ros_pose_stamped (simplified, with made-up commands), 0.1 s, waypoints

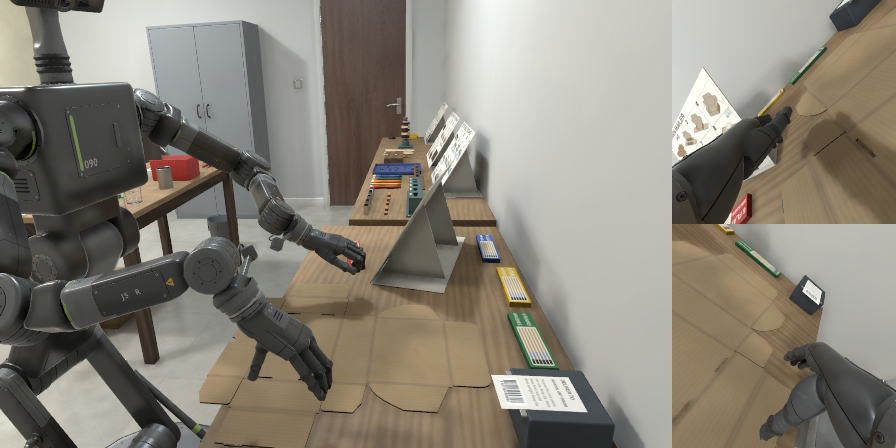R 564 -258 81, -8 2 -100, 99 10 -7, 96, tips 15 -11 124, 21 104 125, 4 104 125, -12 105 122, -28 103 103. L 543 181 52, 26 16 -95, -96 -6 -27, 0, tips 65 -96 79, 23 -80 105, 5 -84 111, -13 -78 106, -32 -69 91. Base. Camera 811 -826 535, -25 92 -31, 97 25 -4
right_pose: {position: {x: 0.5642, y: -0.2578, z: 0.0815}, orientation: {x: -0.669, y: -0.742, z: 0.017, w: 0.037}}
right_gripper: {position: 0.0960}
right_thumb: {thumb_x: 0.0148, thumb_y: -0.0106, thumb_z: 0.1235}
right_index: {index_x: 0.0211, index_y: 0.1040, index_z: 0.1248}
right_middle: {middle_x: 0.0040, middle_y: 0.1041, middle_z: 0.1253}
right_ring: {ring_x: -0.0125, ring_y: 0.1046, ring_z: 0.1217}
right_little: {little_x: -0.0282, little_y: 0.1031, little_z: 0.1029}
left_pose: {position: {x: 0.5429, y: 0.1808, z: 0.0520}, orientation: {x: -0.727, y: 0.669, z: -0.041, w: 0.148}}
left_gripper: {position: 0.0000}
left_thumb: {thumb_x: 0.0646, thumb_y: -0.0961, thumb_z: 0.0792}
left_index: {index_x: 0.0231, index_y: -0.0801, index_z: 0.1046}
left_middle: {middle_x: 0.0045, middle_y: -0.0837, middle_z: 0.1111}
left_ring: {ring_x: -0.0134, ring_y: -0.0781, ring_z: 0.1058}
left_little: {little_x: -0.0316, little_y: -0.0689, little_z: 0.0909}
base: {forward: 0.0000, left: 0.0000, turn_left: 0.000}

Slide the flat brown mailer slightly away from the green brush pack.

right_pose: {position: {x: 0.5648, y: -0.2548, z: 0.0516}, orientation: {x: -0.669, y: -0.742, z: 0.018, w: 0.037}}
right_thumb: {thumb_x: 0.0149, thumb_y: -0.0108, thumb_z: 0.1241}
right_index: {index_x: 0.0211, index_y: 0.1047, index_z: 0.1248}
right_ring: {ring_x: -0.0126, ring_y: 0.1047, ring_z: 0.1216}
right_little: {little_x: -0.0282, little_y: 0.1043, little_z: 0.1022}
left_pose: {position: {x: 0.5434, y: 0.1834, z: 0.0222}, orientation: {x: -0.727, y: 0.669, z: -0.041, w: 0.148}}
left_thumb: {thumb_x: 0.0650, thumb_y: -0.0960, thumb_z: 0.0791}
left_index: {index_x: 0.0231, index_y: -0.0800, index_z: 0.1046}
left_middle: {middle_x: 0.0045, middle_y: -0.0836, middle_z: 0.1111}
left_ring: {ring_x: -0.0135, ring_y: -0.0788, ring_z: 0.1057}
left_little: {little_x: -0.0321, little_y: -0.0694, little_z: 0.0917}
base: {forward: -0.0002, left: 0.0000, turn_left: 0.000}
